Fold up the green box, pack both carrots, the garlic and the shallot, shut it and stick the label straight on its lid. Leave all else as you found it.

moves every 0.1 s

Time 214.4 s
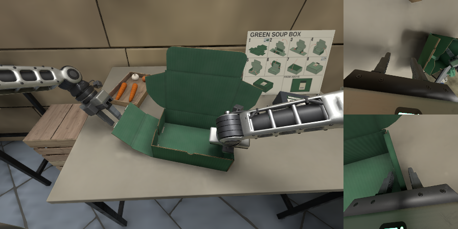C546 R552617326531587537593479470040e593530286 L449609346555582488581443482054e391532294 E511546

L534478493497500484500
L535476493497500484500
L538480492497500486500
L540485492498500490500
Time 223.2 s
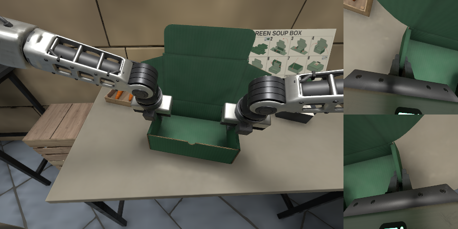C546 R550596327507593537598500480009e605518276 L488596340508593536598500480009e418518311 E511546

hold
B501500500
B510500502
B525500505
B539500507
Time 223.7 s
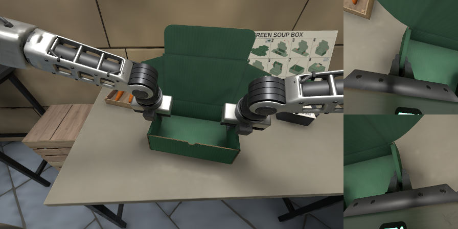C546 R550596327507592538598500480009e605518277 L489596340508593537598500480009e418518312 E511546

R501502503499500500500 B546500508
B543501508
R500500499 B531501506
B514500503
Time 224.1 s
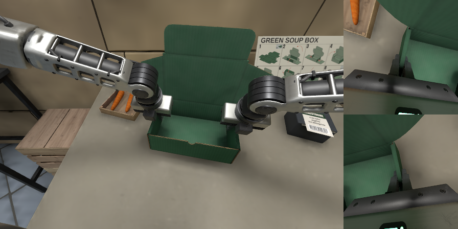C546 R550596327507593537598500480009e605518275 L488597339507593536598500480009e418518310 E511546

hold
B498500499
hold
B499500499
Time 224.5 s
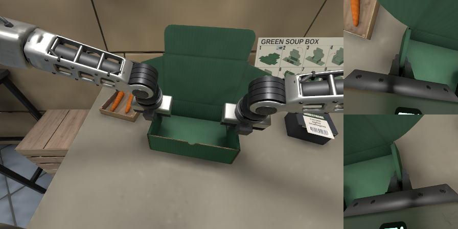C546 R550596327507593537598500480009e605518276 L488596340508593536598500480009e418518311 E511546

B500500498
L500499499501500500500 B500500496
B501500495
B501500494
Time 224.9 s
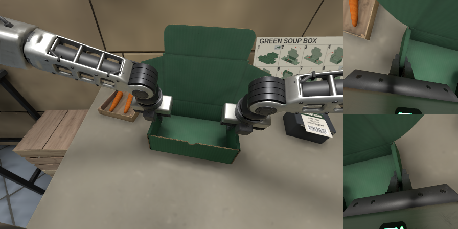C546 R550596327507592537598500480009e605518276 L488596340507593537598500480009e418518311 E511546

B500500492
B500500490
B500500489
B500500488
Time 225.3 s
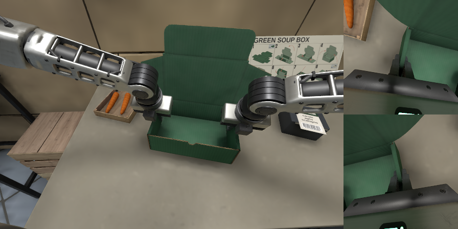C546 R550596327507593537598500480009e605518276 L488596340507593537598500480009e418518311 E511546

B500500487
B500500486
B500500486
B500500485
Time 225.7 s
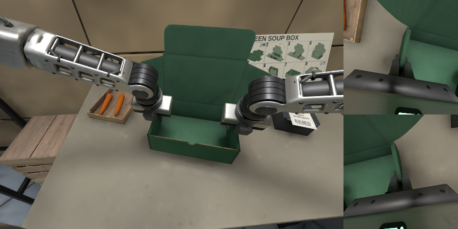C546 R550596327507593537598500480009e605518276 L488596340507593537598500480009e418518311 E511546

B500500484
B500500483
B500500483
B500500482
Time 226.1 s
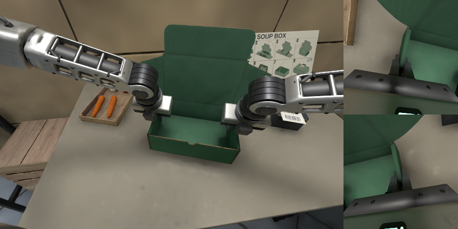C546 R550596327507593537598500480009e605518276 L488596340507593537598500480009e418518311 E511546

B500500482
B500500482
B500500483
B500500483
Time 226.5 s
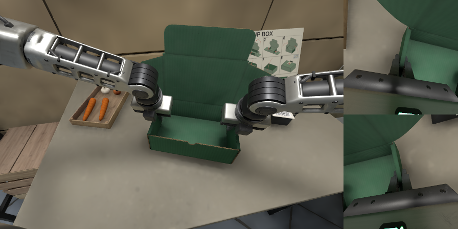C546 R550596327507593537598500480009e605518276 L488596340507593537598500480009e418518311 E511546

B500500483
B500500484
B500500485
B500500485
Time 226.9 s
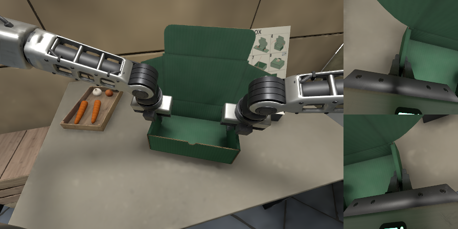C546 R550596327507593537598500480009e605518276 L488596340507593537598500480009e418518311 E511546

B500500486
B500500487
B500500488
B500500489
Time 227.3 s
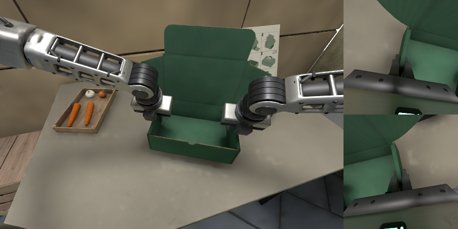C546 R550596327507593537598500480009e605518276 L488596340507593537598500480009e418518311 E511546

B500500491
B500500493
B500500494
B500500495
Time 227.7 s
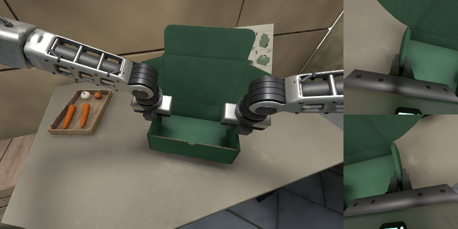C546 R550596327507593537598500480009e605518276 L488596340507593537598500480009e418518311 E511546

B500500496
hold
hold
hold
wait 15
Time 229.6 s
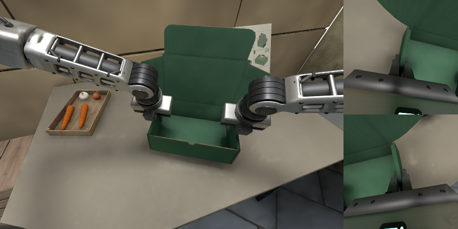C546 R550596327507593537598500480009e605518276 L488596340507593537598500480009e418518311 E511546

R500511500 L500511500
R500522500 L500522500
R500526500 L500525500
R500523500 L500522500
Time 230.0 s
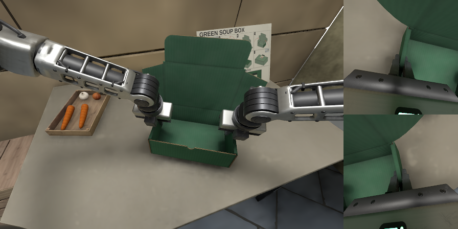C546 R550604327507593537598500480009e605523277 L488604340507593537598500480009e419522312 E511546

R500518499 L500518499
R500513500500500500531 L500513500500500500531
R500507500 L500507500
hold
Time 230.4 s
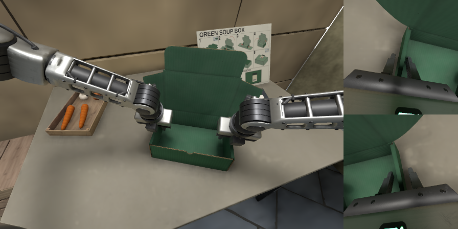C546 R550610327507593537598501480040e604527278 L488610340507593536598500480040e420526313 E511546

hold
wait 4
R500499500
hold
R500499500
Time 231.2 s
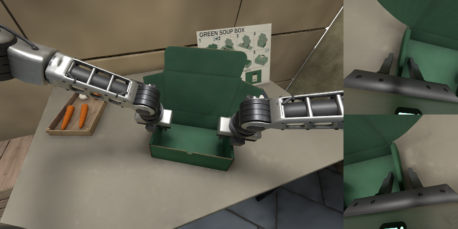C546 R550609327507593537598501480040e604526278 L488610339507593537598500480040e420526313 E511546

hold
hold
R501478493500500500505e504484495 L498477496e494484496
R501458487500498500500e509472488 L494455492e486472491
R501457487500492499500 L484451490e475472485
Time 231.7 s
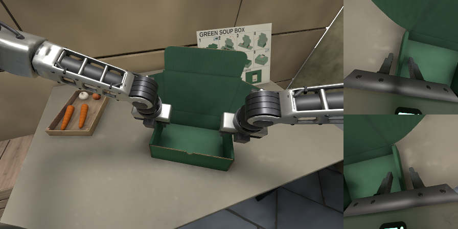C546 R550600324506593537598501481045e606520275 L487600338507593537598500480040e417520311 E511546

R503469491499485499500 L471463491e466481479
R505474494499481499500 L458481496497497500500e458492474
R508475494499481500500 L449496500495494500513e457502471
R512476495499481500500 L447504507493493500500e462508472
